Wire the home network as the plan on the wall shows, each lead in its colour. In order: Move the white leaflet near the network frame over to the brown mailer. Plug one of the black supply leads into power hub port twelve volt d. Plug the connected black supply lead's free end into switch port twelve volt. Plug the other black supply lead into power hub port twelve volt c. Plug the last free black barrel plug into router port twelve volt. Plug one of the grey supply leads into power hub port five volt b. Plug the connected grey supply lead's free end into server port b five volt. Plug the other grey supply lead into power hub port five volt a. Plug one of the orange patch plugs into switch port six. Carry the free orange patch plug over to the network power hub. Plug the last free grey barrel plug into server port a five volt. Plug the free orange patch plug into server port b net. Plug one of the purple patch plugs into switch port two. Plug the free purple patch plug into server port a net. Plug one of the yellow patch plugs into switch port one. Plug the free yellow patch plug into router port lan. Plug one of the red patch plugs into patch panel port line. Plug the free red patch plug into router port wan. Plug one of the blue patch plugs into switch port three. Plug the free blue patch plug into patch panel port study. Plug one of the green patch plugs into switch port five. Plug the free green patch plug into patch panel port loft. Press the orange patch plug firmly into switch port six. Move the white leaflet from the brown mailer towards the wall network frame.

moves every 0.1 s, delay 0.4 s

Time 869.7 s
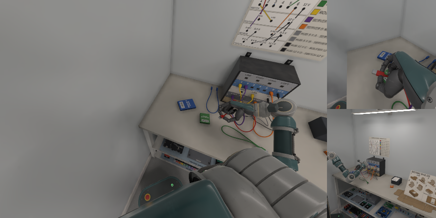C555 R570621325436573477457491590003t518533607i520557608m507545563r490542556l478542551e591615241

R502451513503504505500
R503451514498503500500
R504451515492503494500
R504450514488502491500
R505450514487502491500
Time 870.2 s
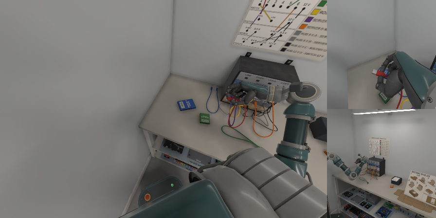C555 R570595333427567486465481592003t518533607i520557608m507545563r490542556l478542551e595612250

R507450513487502492500
R509450513487502493500
R510451512487502493500
R510453511486502494500t503509495r500501500
R510454508486502495500
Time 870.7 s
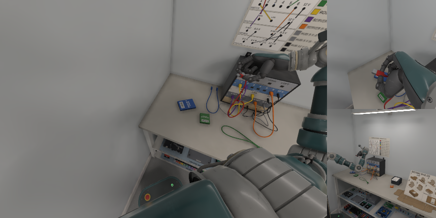C555 R573571340434572478468501595003t517533607i520557608m507545563r490542556l478542551e608593264

R510455506486502495500
R510457504486502496500
R510459502486504498500
R509466500489508501500
R508474497491512504500
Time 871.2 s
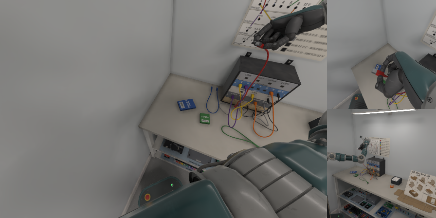C555 R579547345441571462473527592003t519533607i520557608m507545563r490543556l478542551e614563278

R508479495492515507500
R508478495493516508500
R508477495493516508500e503488490
R508476494492516507500e503486488
R509474492492519509500e504490489
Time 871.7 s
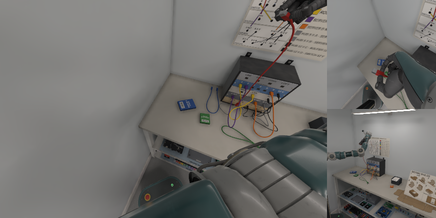C555 R584529346434561456485546588003t519533607i520557608m507545563r490543556l478542551e612543284

R510473491492519509500
R508477492493517509500
R508476492493517508500
R507476491493517509500t501510495
R507476490494517509500t501512494i501489493e502498494
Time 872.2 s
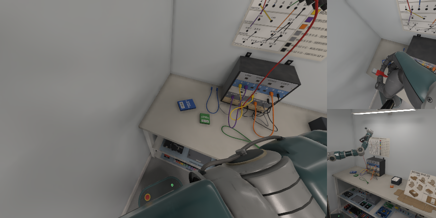C555 R588517345415545472503556583003t519533607i520557608m507545563r490543556l478542551e613539281

R506477489494516509500t502514493i501487492e502498493
R506477489494516509500t503515492i502485491e502497493
R506477490494517509500t503517491i502483489
R506477490494517509500t504519489i502482487
R506477489494517510500
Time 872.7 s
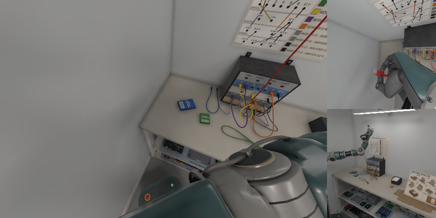C555 R592504342404529495517567572003t518533607i520557608m507545563r490543556l478542551e614538278

R505476489495517510500
R505476489495517510500
R505477490495516510500
R505481492496514509500t501516491i503484490
R503485494497512507500t500512494i502488493m500501499r499501499l500501499
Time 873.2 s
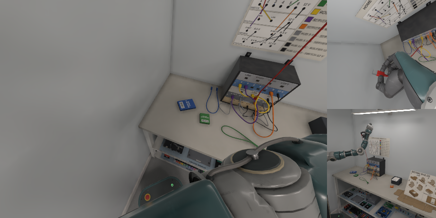C555 R596492339403513522524578558003t518534607i519557609m507545563r490543556l478542551e614537275

R501490496498507504500t500509496i502491495
Rr500500499
R499499499500501500500i502491494m500500501
Ri501490494
hold
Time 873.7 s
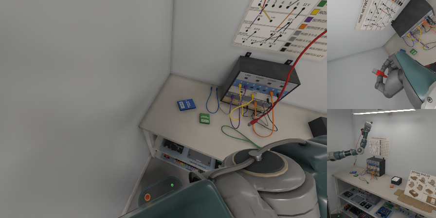C555 R599482336411502545525585546003t519533607i518557608m507545562r490544556l478542551e615534271

hold
hold
hold
R498500498
hold
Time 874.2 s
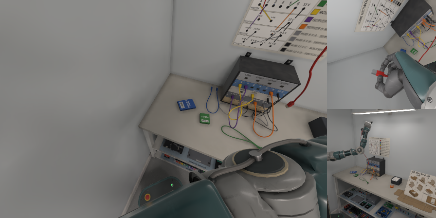C555 R599482336411501546525585546003t519533607i520557608m507546563r490543555l478543550e615533271

hold
hold
hold
hold
hold
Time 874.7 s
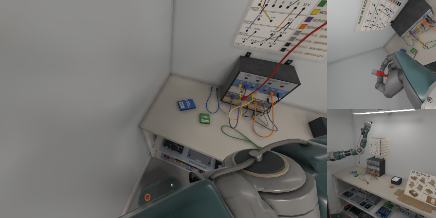C555 R599482336411501546525585546003t519533607i521557608m507546563r490543555l478543550e615534271

hold
hold
hold
hold
hold
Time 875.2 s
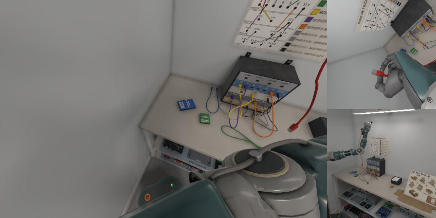C555 R599482336411501546525585546003t519533607i521557608m507546563r490543555l478543550e615534271

hold
hold
hold
hold
hold
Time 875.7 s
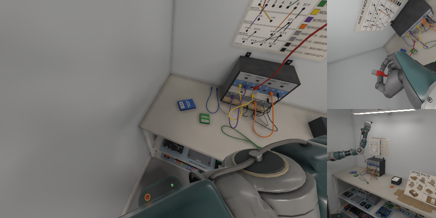C555 R599482336411501546525585546003t518533607i521557608m507546563r490543555l478543550e615534271

hold
hold
hold
hold
hold
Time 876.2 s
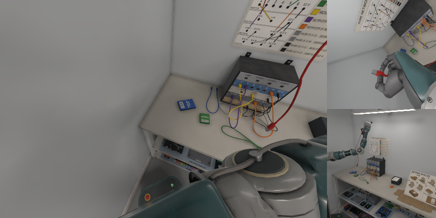C555 R599482336411501546525585546003t518533607i521557608m507546563r490543555l478543550e615534271

hold
Rt503509496r500500501l500499501
hold
hold
hold
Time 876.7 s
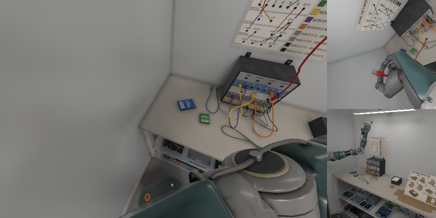C555 R599482336411501546525585546003t518533607i521557608m507546563r490543555l478543550e615534271

hold
hold
hold
hold
hold
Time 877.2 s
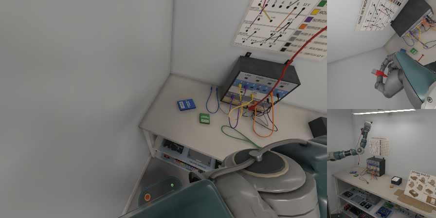C555 R599482336411501546525585546003t520533607i521557608m507546563r490543556l478542551e615534271

hold
hold
hold
hold
hold
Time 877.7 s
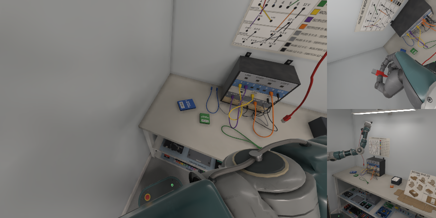C555 R599482336411501546525585546003t520533607i521557608m507546563r490543556l478542551e615534271

hold
hold
hold
hold
hold
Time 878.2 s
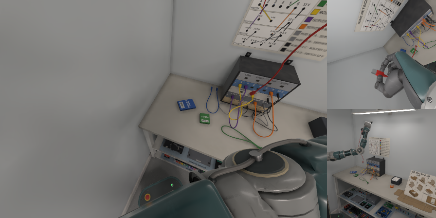C555 R599482336411501546525585546003t520533607i521557608m507546563r490543556l478542551e615534271

hold
hold
hold
hold
hold
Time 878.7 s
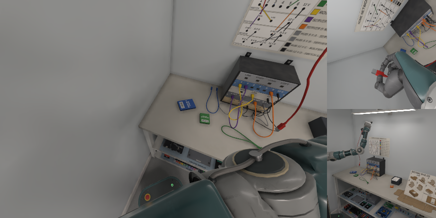C555 R599482336411501546525585546003t520533607i521557608m507546563r490543556l478542551e615534271

hold
hold
hold
hold
hold
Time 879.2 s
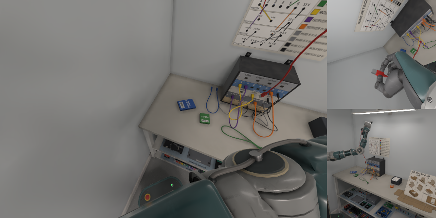C555 R599482336411501546525585546003t520533607i521557608m507546563r490543556l478542551e615534271

hold
hold
hold
hold
R488501500500497500500
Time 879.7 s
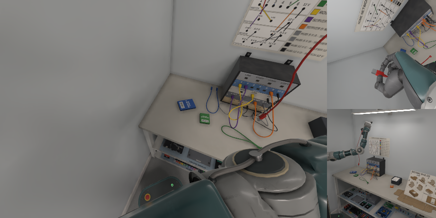C555 R599482336411501546525585546003t520533607i521557608m507546563r490543556l478542551e615534271

R476502501501495501500
R465504503501492501500
R461505504502491502500
R459506504502490502500
R459506503502490502500t501509496
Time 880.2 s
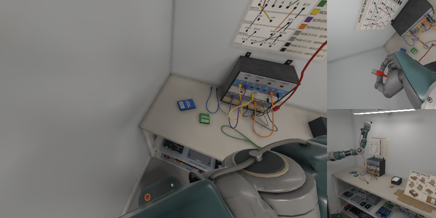C555 R596482336410501544524585547003t520533607i521557608m507546563r490543556l478542551e615534271

R459508504502490501500t501511495i501488492
R460510505501491501500t501513494i501487491
R462513507498493501500t501515492i503486490
R463515507494495500500t501517491i503485490
R465517508490498499500t501519490i504483488
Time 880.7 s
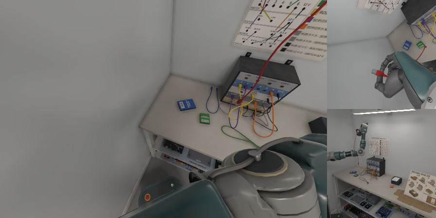C555 R576485337404497529514584552003t520533607i520557608m507546563r490543556l478542551e615540276

R467519508486501498500t501517491i503484489
R469521509485502498500t501518490i503483488
R471523509485502497500t501517490
R472524510485502497500t501515492i503486490r500500499
R474525510484503497500t500513494i502487492
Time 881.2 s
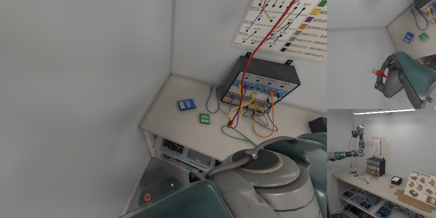C555 R558493341402499521509589545003t520533607i519557608m507546563r490543556l478542551e614542279

R477528508484503496500t500509496i502491494m500500499
R481530505484504495500
R487531502486505491500i501490494
R492532499488507487500i501490494m500499501
R497533496489508485500e497492500
